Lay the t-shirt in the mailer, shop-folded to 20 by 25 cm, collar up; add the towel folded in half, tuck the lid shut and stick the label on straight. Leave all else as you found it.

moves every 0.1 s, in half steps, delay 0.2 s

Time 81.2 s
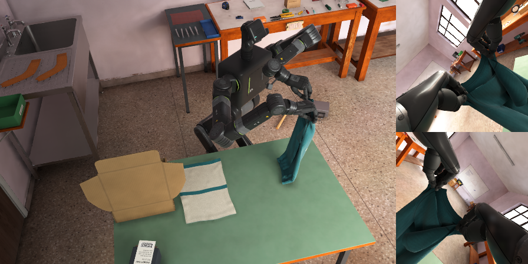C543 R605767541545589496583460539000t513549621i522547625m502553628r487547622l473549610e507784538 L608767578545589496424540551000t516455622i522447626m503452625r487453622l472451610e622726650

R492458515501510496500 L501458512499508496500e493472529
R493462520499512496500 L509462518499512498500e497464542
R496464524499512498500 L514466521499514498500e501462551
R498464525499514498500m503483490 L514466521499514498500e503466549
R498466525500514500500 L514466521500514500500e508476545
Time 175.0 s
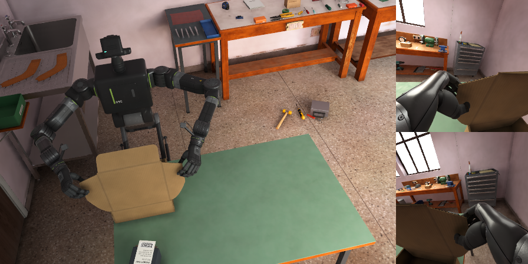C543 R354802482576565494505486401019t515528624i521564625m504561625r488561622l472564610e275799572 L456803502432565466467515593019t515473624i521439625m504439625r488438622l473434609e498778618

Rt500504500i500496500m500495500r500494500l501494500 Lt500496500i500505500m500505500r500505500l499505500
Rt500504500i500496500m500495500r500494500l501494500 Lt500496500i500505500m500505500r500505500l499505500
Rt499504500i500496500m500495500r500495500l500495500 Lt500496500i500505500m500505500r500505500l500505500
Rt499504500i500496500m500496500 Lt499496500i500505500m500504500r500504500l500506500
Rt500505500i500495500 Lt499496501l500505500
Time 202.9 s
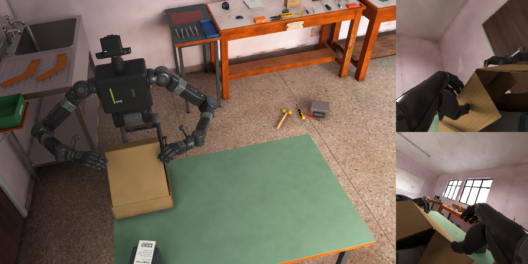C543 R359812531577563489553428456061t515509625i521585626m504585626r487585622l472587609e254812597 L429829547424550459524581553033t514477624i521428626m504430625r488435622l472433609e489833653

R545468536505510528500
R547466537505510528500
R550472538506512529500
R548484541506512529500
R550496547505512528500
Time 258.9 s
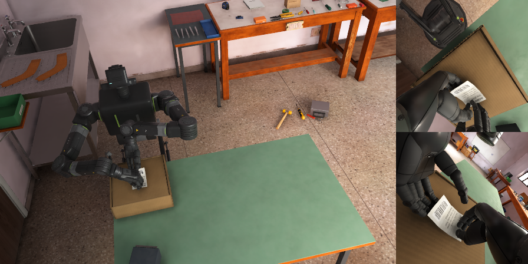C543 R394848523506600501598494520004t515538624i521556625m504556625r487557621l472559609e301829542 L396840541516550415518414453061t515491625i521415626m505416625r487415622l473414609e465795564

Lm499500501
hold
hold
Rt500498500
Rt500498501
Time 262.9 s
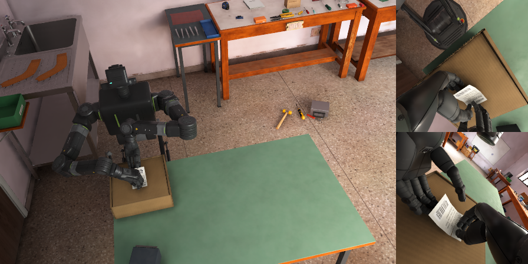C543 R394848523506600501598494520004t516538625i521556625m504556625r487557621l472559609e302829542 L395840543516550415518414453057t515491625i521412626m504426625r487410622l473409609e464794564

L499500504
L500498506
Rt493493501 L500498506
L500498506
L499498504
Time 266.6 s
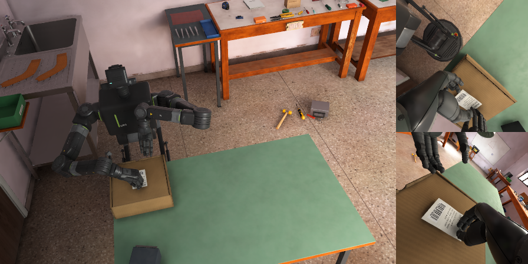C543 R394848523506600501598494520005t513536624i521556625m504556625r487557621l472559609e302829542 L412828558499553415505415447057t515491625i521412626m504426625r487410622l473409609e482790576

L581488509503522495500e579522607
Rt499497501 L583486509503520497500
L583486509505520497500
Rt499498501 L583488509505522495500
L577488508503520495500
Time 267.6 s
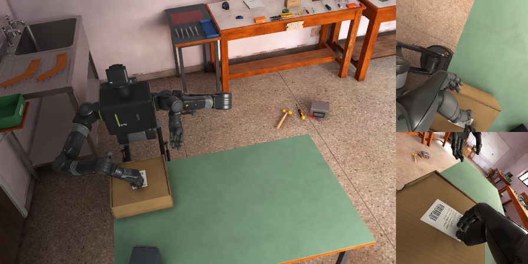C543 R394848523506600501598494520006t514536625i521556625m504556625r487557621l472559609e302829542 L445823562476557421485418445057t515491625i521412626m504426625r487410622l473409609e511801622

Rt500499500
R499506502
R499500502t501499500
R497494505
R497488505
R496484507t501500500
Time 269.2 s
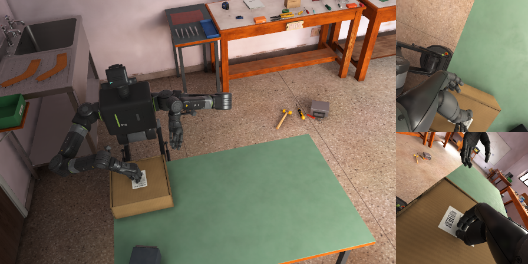C543 R391848533506600501598494519004t515537624i521556625m504556625r487557621l472559609e296830544 L445823562477557421485418445057t515491625i521412626m504426625r487410622l473409609e511801622

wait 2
R499502502
R499494502
R499488502
R502484501
R516488506
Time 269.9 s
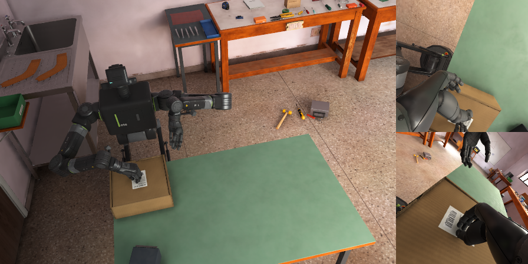C543 R391848533505600501598495520004t515538624i521556625m504556625r487557621l472559609e296830544 L445823562477557421485418445057t515491625i521412626m504426625r487410622l473409609e511801622

R533494508
R544496511
R544498511
R527504507
R507510504
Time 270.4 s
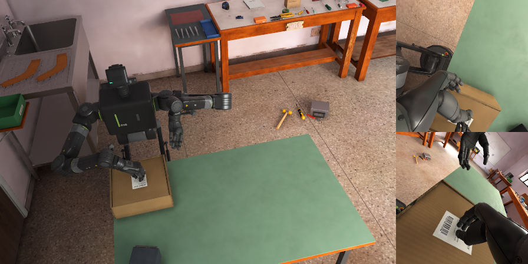C543 R396846534505600502598494520004t515537624i521556625m504556625r487557621l472559609e301829542 L445823562477557421485418445057t515491625i521412626m504426625r487410622l473409609e511801622

R498514501e496502499
R496514501
hold
R499508502
hold
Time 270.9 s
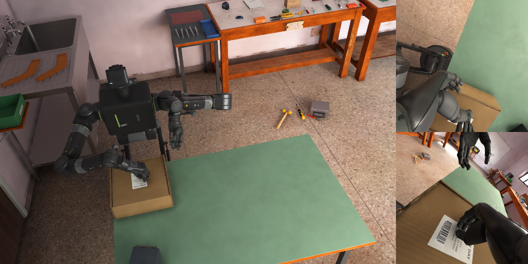C543 R400848535506600501598494520004t515538624i521556625m504556625r487557621l472559609e304830542 L445823562477557421485418445057t515491625i521412626m504426625r487410622l473409609e511801621

R499506502
R499502502
R499494502
R499488502t499499500
R497484505
R493488520
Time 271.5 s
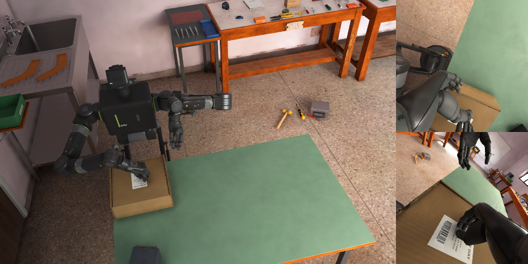C543 R400848535505600501598494520004t515537624i521556625m504556625r487557621l472559609e304829541 L446823561477557421485418445057t515491625i521412626m504426625r487410622l473409609e511801621

R489494538
R488498549t501501500
R488500547
R492506531
R495512514
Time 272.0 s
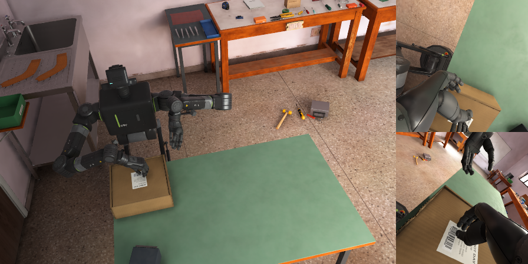C543 R399846542506600501598494520005t515537624i521556625m504556625r487557621l472559609e302829542 L445823562477557421485418445057t515491625i521412626m504426625r487410622l473409609e511801621

R497514503
R498514501
hold
R499508502t499499500
hold
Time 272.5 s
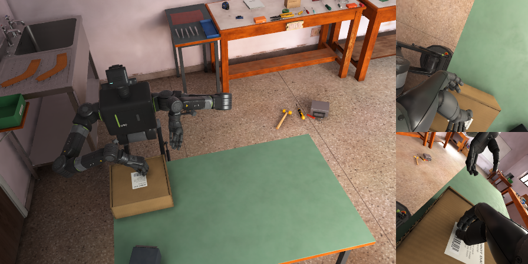C543 R398849545506600501598494519004t515538624i521556625m504556625r487557621l472559609e301831543 L445823562477557421485418445057t515491625i521412626m504426625r487410622l473409609e511801621

R499506502
R499500502
R499494502
R498488501
R496482501
R479486497
R464492495
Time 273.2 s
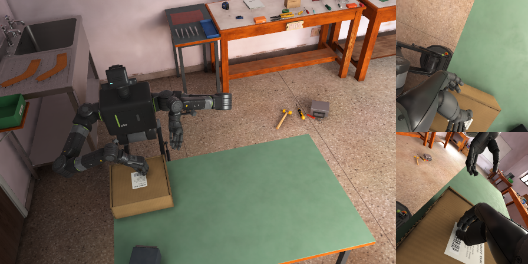C543 R398848545505600501598494520004t515537624i521556625m504556625r487557621l472559609e301830542 L446823562477557421485418445057t515491625i521412626m504426625r487410622l473409609e511801621

R452498492
R454500492
R470506496
R487510499
R496514501
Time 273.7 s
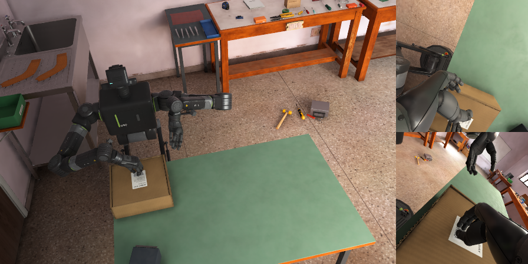C543 R390847543506600501598494520004t515537624i521556625m504556625r487557621l472559609e294830545 L445823562477557421485418445057t515491625i521412626m504426625r487410622l473409609e511801621

R498514501
hold
hold
hold
hold
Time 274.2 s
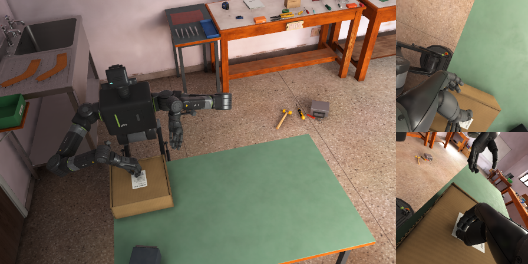C543 R389849543506600501598494520004t515538624i521556625m504556625r487557621l472559609e292832546 L445823562477557421485418445057t515491625i521412626m504426625r487410622l473409609e511801621

hold
Rt501499501
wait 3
R501502502
R501498502
R501494504
R504490501
R521488494
R534492487t500500499
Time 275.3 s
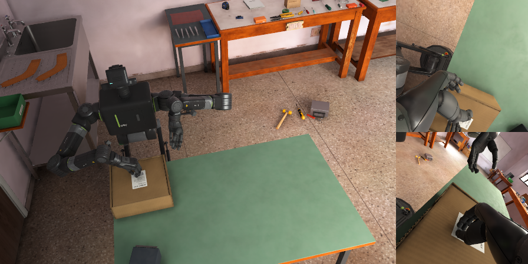C543 R389849543505600501598495520005t515537625i521556625m504556625r487557621l472559609e293831545 L445823562477557421485418445057t515491625i521412626m504426625r487410622l473409609e511801621

R528500488
R512506493
R499508498t499500500
R498506501
R498504499
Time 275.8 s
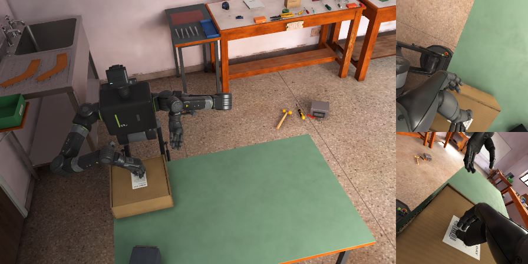C543 R394848540505600501598495520005t516537624i521556625m504556625r487557621l472559609e298831543 L446823562477557421485418445057t515491625i521412626m504426625r487410622l473409609e511801621

R501502496
R500502494
R500502492
R500502492
R500502492
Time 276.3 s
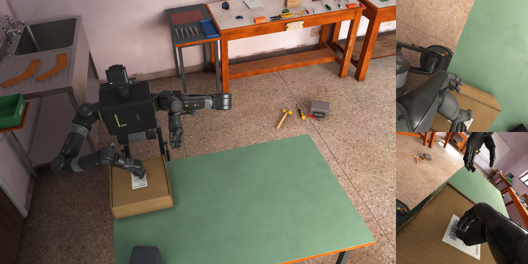C543 R395849540506600501598494520004t516537624i521556625m504556625r487557621l472559609e298831543 L445823562477557421485418445057t515491625i521412626m504426625r487410622l473409609e511801621

R500500492t497499501
R498500492
hold
R498502499
Rt497498500
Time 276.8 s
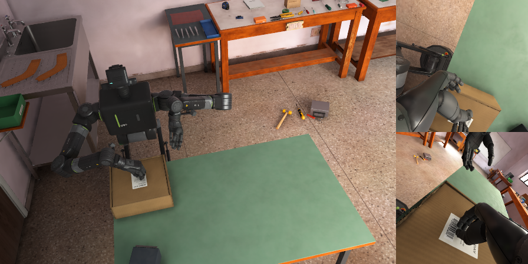C543 R395849538506600501598494520003t516539624i521556625m504556625r487557621l472559609e299831543 L445823562477557421485418445057t515491625i521412626m504426625r487410622l473409609e511801621

Rt497497500
hold
R499502496
R501502487
R503502481t497497501
R505502480
R505502480
R505502480
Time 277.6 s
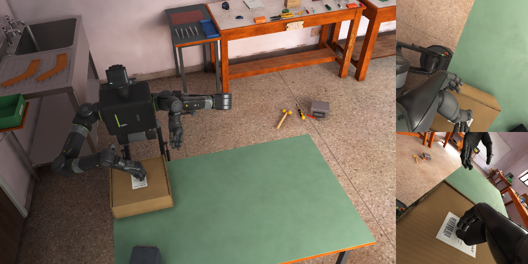C543 R396849536506600501598494520004t515538624i521556625m504556625r487557621l472559609e300831543 L445823562477557421485418445057t515491625i521412626m504426625r487410622l473409609e511801621

R504504478t497497500
R506504478
R506504478
R509504481
R510504483
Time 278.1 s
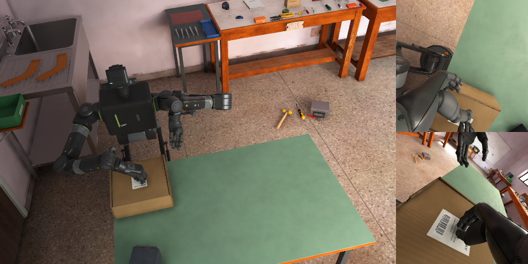C543 R398848530506600502598494520005t515537624i521556625m504556625r487557621l472559609e303830542 L445823562477557421485418445057t515491625i521412626m504426625r487410622l473409609e511801621

R512504482
R512504482t497499500e515492496
R512504484
R509506487
R504506493t497500500
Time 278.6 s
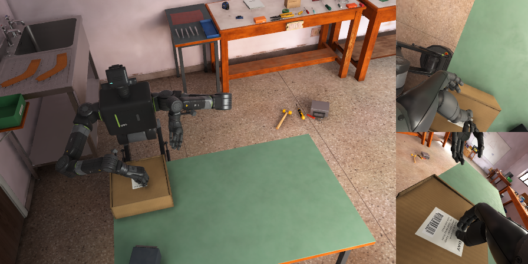C543 R401848526505600502598494520006t515536624i521556625m504556625r487557621l472559609e307828541 L445823562477557421485418445057t515491625i521412626m504426625r487410622l473409609e511801621

hold
Rt497501500
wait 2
R498492499t497494500i500506500m500506500r500506500l500506500 L500496500t500504500i500499500m500485500l500499500
R498476499t497486500i500512500m500512500r500510500l500508500 L502494499t500509500i500494500m500480500r500495500l499495498
R498460499t499480500i500516500m500514500r500514500l500514500 L502494501
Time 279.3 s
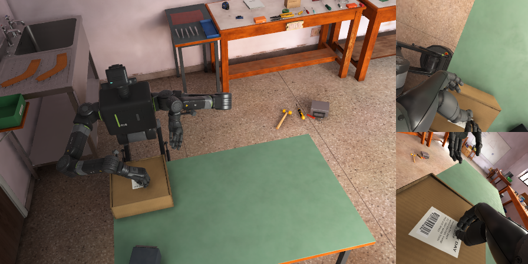C543 R402848525505600501598494520006t515536624i521557625m504557625r487557621l472559609e308828540 L445823562477557421485418445058t515491625i521412626m504425625r487410622l473409609e511801622

R490456503t502482500i500517500m500516500r500516500l500513500 L501494504
R466454503499508496500t502484499i500517500m500517500r500518500l500520500 L503492505
R440454502499516490500t502485500i500518500m500519500r500516501l501516499 L505490503
R424452502499520488500t501486500i500515500m500516500r500517500l501513498 L505490503
R422454502501520487500m500510500l501507498 L505490503
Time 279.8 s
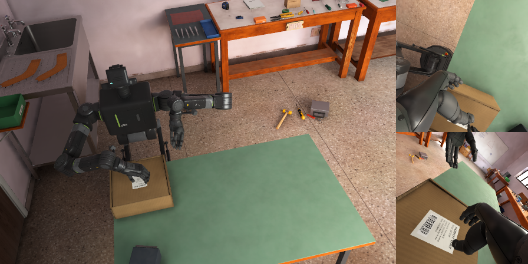C543 R397838525508600500599492515061t515509624i521585625m504584625r487584622l472587610e303824541 L447822562477557421485418445079t514500625i521406626m504406625r487406622l472405607e511801623

R424452504499520488500i500504500l500505498 L507490502
R422456504499520488500l500503499e418492532 L509490504
R412464505499518488500e411494540 L511490503
R402470506501518487500l499503499e404498553 L515488502
R396476505501518487500e405500563 L517486502
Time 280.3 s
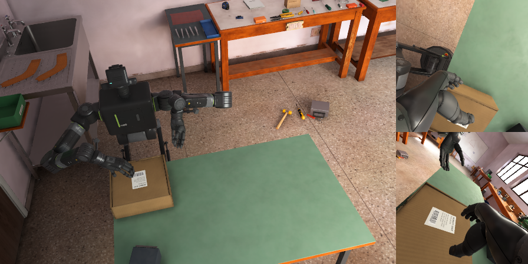C543 R380828525518598497598482499080t515499624i521594625m504594625r487595622l473593608e287824546 L449820562477557421485418445079t514500625i521406626m504406625r487406622l472405607e511801625

R396476505501518487500 L517486502
R394478506499518490500 L515488502
R394476508499518490500 L517488502
R394476508499518490500 L517486502
R396478507501516489500 L517486502
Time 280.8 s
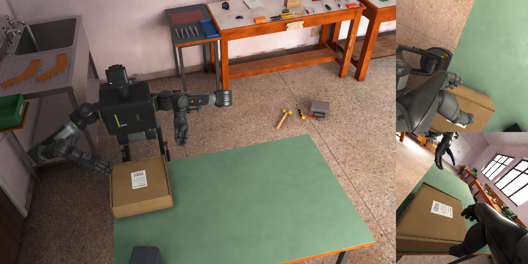C543 R355822526528596493595472484080t515499624i521594625m504594625r487595622l472596607e263823562 L453817562477557421485418445079t514500625i521406626m504406625r487406622l472405607e512801628

R398478507501518489500 L517486502
R404478505501516489500 L517488502
R439484504500510494500 L511492501
R476494502499504498500
R498500501
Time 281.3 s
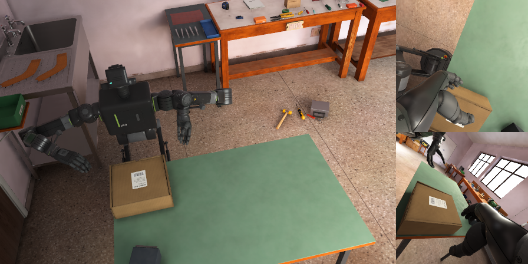C543 R329816528536593488588462470080t515499624i521594625m504594625r487595622l472596607e244813590 L458814563477557421485418445079t514500625i521406626m504406625r487406622l472405607e512801631

hold
hold
R500498500
hold
hold
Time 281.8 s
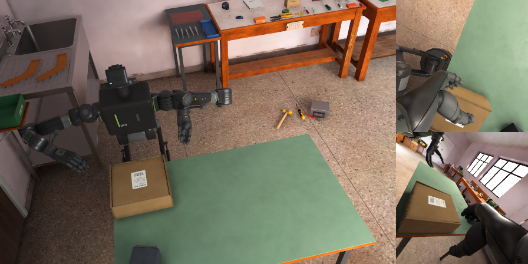C543 R329816528535593488588463470080t515499624i521594625m504594625r487595622l472596607e243812591 L458814562477557421485418445079t514500625i521406626m504406625r487406622l472405607e512801631

hold
hold
hold
hold
hold
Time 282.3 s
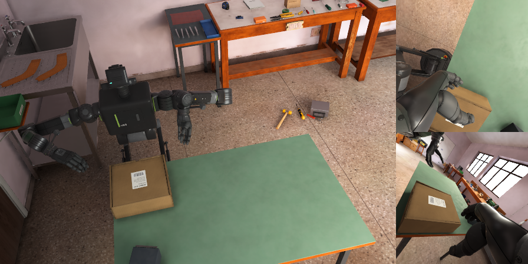C543 R329816527535593488588463470080t515499624i521594625m504594625r487595622l472596607e244812591 L458814562477557421485418445079t514500625i521406626m504406625r487406622l472405607e512801631

done
